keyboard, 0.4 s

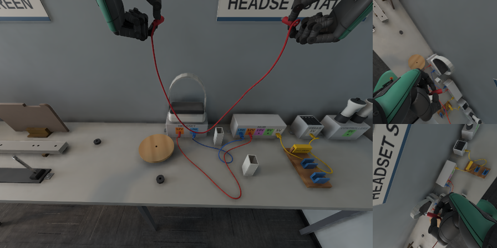R 217 40 370, -84 34 43, 49 81 31, 1, tips 18 34 106, 19 56 108, 7 44 68, -10 41 61, -21 40 55. L -56 37 368, 87 41 27, 48 -81 -33, 1, tips 17 -35 106, 18 -56 108, 7 -44 68, -10 -41 61, -21 -40 55. Base. Head 0 35. Camera 521, 0 66 75, 100 0 0

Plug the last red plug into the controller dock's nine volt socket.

R> x1 B 1 -108 0.2
